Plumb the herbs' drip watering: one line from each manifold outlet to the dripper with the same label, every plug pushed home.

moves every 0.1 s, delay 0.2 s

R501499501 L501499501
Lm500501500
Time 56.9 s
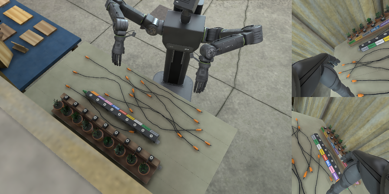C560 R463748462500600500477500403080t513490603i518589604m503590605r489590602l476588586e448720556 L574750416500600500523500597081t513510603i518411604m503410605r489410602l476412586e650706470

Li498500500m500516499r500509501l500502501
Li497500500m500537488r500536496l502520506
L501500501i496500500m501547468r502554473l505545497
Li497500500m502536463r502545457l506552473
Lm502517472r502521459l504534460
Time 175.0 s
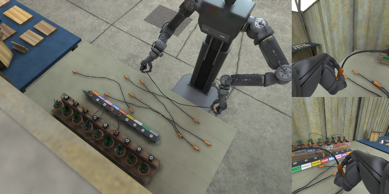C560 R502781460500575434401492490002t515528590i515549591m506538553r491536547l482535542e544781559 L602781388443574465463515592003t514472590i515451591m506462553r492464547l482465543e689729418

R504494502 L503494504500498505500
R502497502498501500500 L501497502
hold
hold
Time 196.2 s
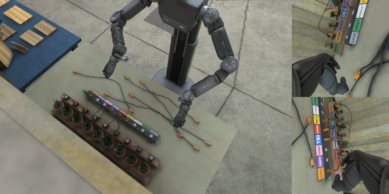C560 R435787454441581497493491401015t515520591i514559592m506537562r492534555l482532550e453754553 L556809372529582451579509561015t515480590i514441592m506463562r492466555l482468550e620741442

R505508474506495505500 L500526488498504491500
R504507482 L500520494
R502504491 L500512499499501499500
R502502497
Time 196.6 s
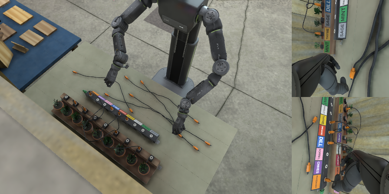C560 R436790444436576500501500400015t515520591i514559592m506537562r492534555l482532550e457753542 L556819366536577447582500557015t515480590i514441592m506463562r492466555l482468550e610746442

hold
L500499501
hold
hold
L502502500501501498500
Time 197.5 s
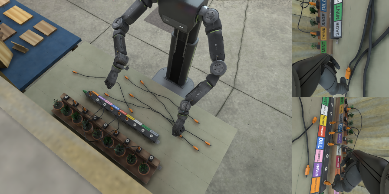C560 R437791443436577499501500400015t515520591i514559592m506537562r492534555l482532550e457753541 L557822365538576448584496555015t515480590i514441592m506463562r492466555l482468550e608747442

L502511500502501498500
L501509502
L501506502
hold
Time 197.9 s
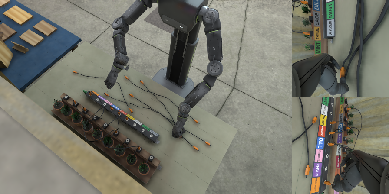C560 R437791443436577499501500400015t515520591i514559592m506537562r492534555l482532550e457753541 L557827365540577449584491553015t515480590i514441592m506463562r492466555l482468550e604748443

hold
hold
Lt500497500i500502500
Lt500495500i501505500
hold
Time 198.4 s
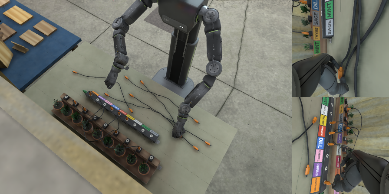C560 R437791443436577499501500400015t515520591i514559592m506537562r492534555l482532550e457753541 L557827364540577449584492553015t515480590i514441591m506463562r492466555l482468550e603749443

hold
L501501502i500504501
Lt500499500i500504501
Lt500498500i500504501
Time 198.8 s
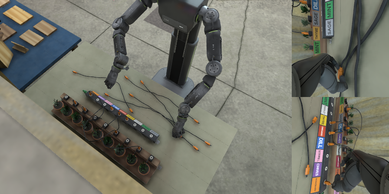C560 R436791443436577499501500400015t515520591i514559592m506537562r492534555l482532550e457753541 L557827364539577449584492553009t514475591i515445591m506463562r492466555l482468550e603749443

Lt500497500i500505500
Lt500497500
Lt500499500i500501500
Lt501496498i501505498m500500499r500500499
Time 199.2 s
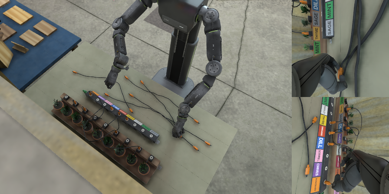C560 R436791443436577499501500400015t515520591i514559592m506537562r492534555l482532550e457753541 L557827365539577449584492553005t514474591i515449592m506463562r492466555l482468550e603749443

Lt501491495i502510495m500500497r500500498l501499498
Lt502487493i503513493r500500497
Lm500500497
Lm500500497r500500498l500500498
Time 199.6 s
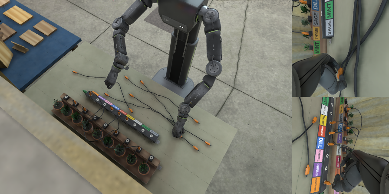C560 R437791443436577499501500400015t515520591i514559592m506537562r492534555l482532550e457753541 L557827365540577449584492553003t514473590i515451590m506463560r492466554l482467549e603749443

L500497502i502512494r500500498
L499491503t502487494m500500497r500500498l500500498
L497482504r500500498l500500498
L497473506t501489495i499510495m500500498r500500498
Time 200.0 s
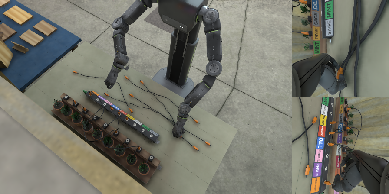C560 R437791443436577499501500400015t515520591i514559592m506537562r492534555l482532550e457753541 L557827365540577449584491553002t515472590i517451591m506463557r492466552l482467546e604748443

L496462511499499500500t501493497i498506497m500500498r500500498l500499498
R500499502 L496456517498498501500t501495498i498505498m500500498r500499498e524478494
L496456520498497502500t501493497i500507497
L498463520498498502500t501491496i501508496m500499499r500499499l500499499
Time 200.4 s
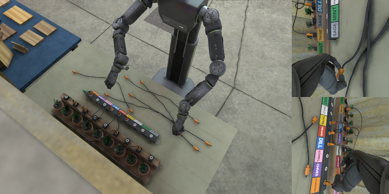C560 R437791442436577499501500400015t515520591i514559592m506537562r492534555l482532550e457753541 L556818367540576449584492553002t514472590i516451591m506463554r492467549l482466544e611743441

L499472517498498502500t501490495i501509495r500499499
L499481514t501488494i502510494
L499489509t501487493i502511493r500499499
Lt501488494i502510494
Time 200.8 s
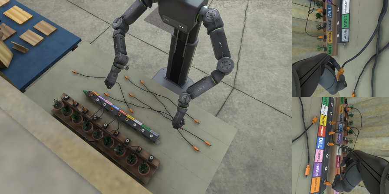C560 R437791443436577499501500400015t515520591i514559592m506537562r492534555l482532550e457753541 L555806373539576448583495556003t514472591i515451591m506462553r492465548l482465543e618738440

Lt500493497i500507497r500499499
Lt501495498i498505498
hold
Lt501494497i501506497
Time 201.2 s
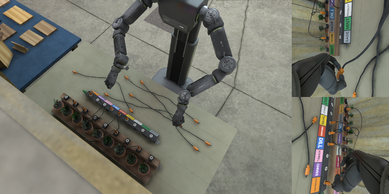C560 R436791443436577499501500400015t515520591i514559592m506537562r492534555l482532550e457753541 L555804374539576448583496556003t514472591i515451591m506462553r492464547l482465543e618738440

hold
L500496505
L501493511500499500500
L502487521499498501500
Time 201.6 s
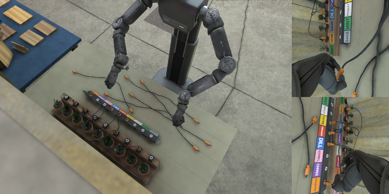C560 R437791443436577499501500400015t515520591i514559592m506537562r492534555l482532550e457753541 L555804374539576448583496556003t514473591i515451591m506462553r492464547l482465543e619737440

L503482530498497502500
L504478537498496502500
L507476540498496503500t500492496i501507496
L510475541498496503500t501491495i502508495
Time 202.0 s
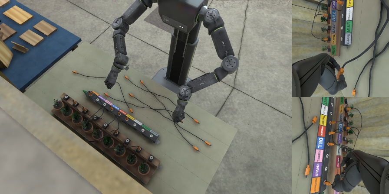C560 R437791443436577499501500400015t515520591i514559592m506537562r492534555l482532550e457753541 L555799383539576448581498558003t514473591i515451591m506462553r492464547l482465543e624736441

L513475540497496503500t501490495i502509495
L517476538497495502500t501488494i502510494e521488506
L522477536498495502500t501487493i502511493
L528478531498496502500i502512493
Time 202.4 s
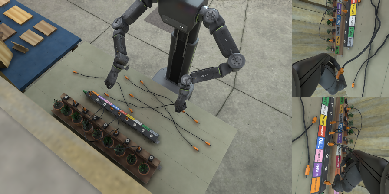C560 R436791443436577499501500400015t515520591i514559592m506537562r492534555l482532550e457753541 L560791396539576447578503562003t514472590i516452591m506462553r492464547l482465543e632733444

L534480526
L537484519499498501500
L537489512
L533492505
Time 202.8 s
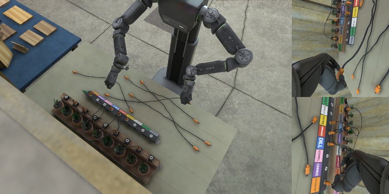C560 R437791443436577499501500400015t515520591i514559592m506537562r492534555l482532550e457753541 L570784405539575447576506565003t514472590i515452591m506462553r492464547l482465543e642727448

L528495501t501489494i502510494
L523497499t500493497i501507497m500500499
L519498499t500494497i501506497
R504504500 L511500500
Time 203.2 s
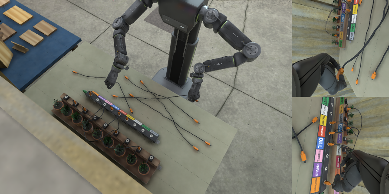C560 R437791443436577499501500400015t515520591i514559592m506537562r492534555l482532550e457753541 L580782406539575447576506565003t514472590i515452591m506462553r492464547l482465543e651722454

R512513498500501500500 L501502501
R522526495500502500500 L490505503
R530539492500504500500 L482508505
R532545491500504500500e527517482 L479509506
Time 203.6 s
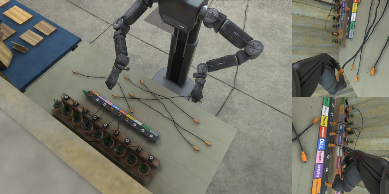C560 R440795442436577500500500400015t515520591i514559592m506537562r492534555l482532550e460755539 L582783406539575448576506565003t513473590i515452591m506462552r492464547l482465543e652721455

R528545493500504500500 L480509506
R519537496500503500500 L484507506
R511529499500503500500 L488505505
R506519500 L492503504
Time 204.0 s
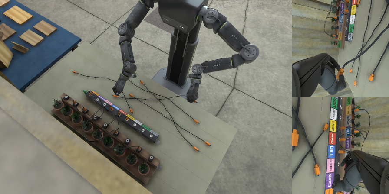C560 R449810439436576503495500400015t515520591i514559592m506537562r492534555l482532550e469761534 L575786407539575448576506565003t513473590i515452591m506462552r492464547l482465543e646726451

R502510501
R501504501
hold
hold
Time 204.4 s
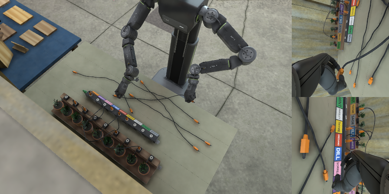C560 R451815438436576504494500400015t515520591i514559592m506537562r492534555l482532550e472762532 L573787407539575448576506565003t513473590i515452591m506462552r492464547l482465543e645728450

hold
hold
hold
L499499502
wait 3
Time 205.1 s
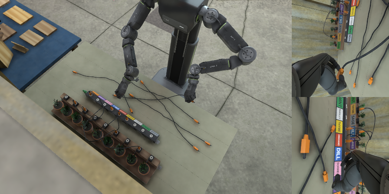C560 R451815438436576504494500400015t515520591i514559592m506537562r492534555l482532550e472762532 L573787408539575448576506565003t513473590i515452591m506462552r492464547l482465543e644728450

R496503504
R492507506
R489512508
R488515508499500500500
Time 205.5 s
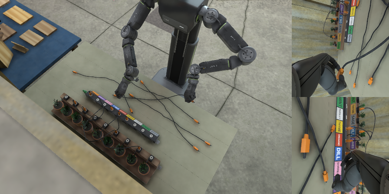C560 R450816439436576504494500400015t515520591i514559592m506537562r492534555l482532550e472763533 L573787408539576448576506565003t513473590i515452591m506462552r492464547l482465543e644728450

R489518508
R490520507
R493520506
R496517504
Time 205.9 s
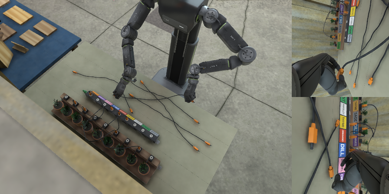C560 R446822441436576504494500400015t515520591i514559592m506537562r492534555l482532550e472764534 L573787408539575448576506565003t513473590i515452591m506462552r492464547l482465543e644728450

R498513503
R499509502
hold
R500502501
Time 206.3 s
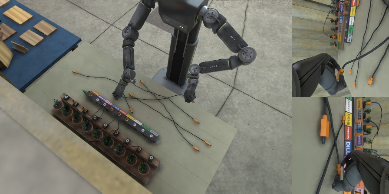C560 R445827442436576504494500400015t515520591i514559592m506537562r492534555l482532550e474765533 L573787408539575448576506565003t513473590i515452591m506462552r492464547l482465543e644728450

hold
Rt500503500i500497500
Rt501505500i501495500
hold
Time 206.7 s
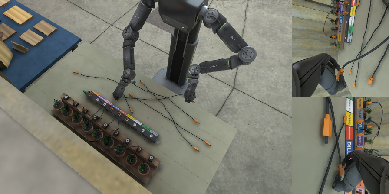C560 R445828442436576504494500400015t514520590i514558592m506537562r492534555l482532550e474765533 L573787408539575447576506565003t513473590i515452591m506462552r492464547l482465543e644728450

Ri501495500
Ri501495500
Rt500501500i500495500
Rt500502500i500495500
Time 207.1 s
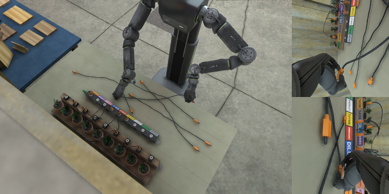C560 R445828442436576504494499400008t514525590i515554591m506537562r492534555l482532550e474765533 L573787408539575448576506565003t513473590i515452591m506462552r492464547l482465543e644728450

Rt500503500i500495500
Rt501501500i501495500
Rt501503498i501496498l500500499
Rt502508496i502492495m500500497r500500497l500500498
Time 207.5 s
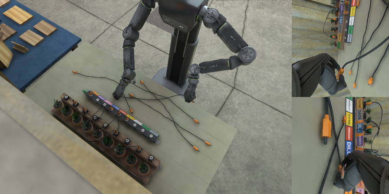C560 R445828441436576503494499400005t514526591i515551592m506537562r492534555l482532550e474765533 L573787408539575448576506565003t513473590i515452591m506462552r492464547l482465543e644728450

Rt501513494i502488493
Ri502490494l501500498
Rt502513495i502489495m500500497r500500498l501501498
Rr500500498
